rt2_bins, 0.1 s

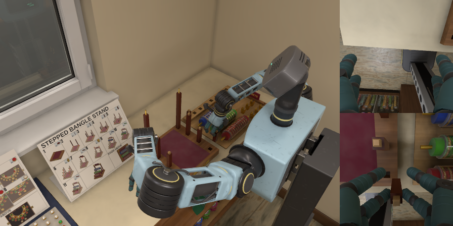R 383 -174 138, 18 -2 -98, -6 -100 1, 30, tips 19 -23 131, 19 23 131, -19 14 129, -19 -15 129. L 368 300 256, 0 0 -100, 0 -100 0, 112, tips 19 66 131, 19 -66 131, -19 -66 131, -19 66 131. Base. Camera -126 751 1174, 48 -57 -66, -76 -65 0

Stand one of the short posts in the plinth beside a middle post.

0 129 147 125 128 128 128 187 128 128 128 128 128 128 128 128 128 128 128 128 128 128 128 128 128 128 0 128 128 128 128 128 128 128 128 128 128 128 128 128 128 128
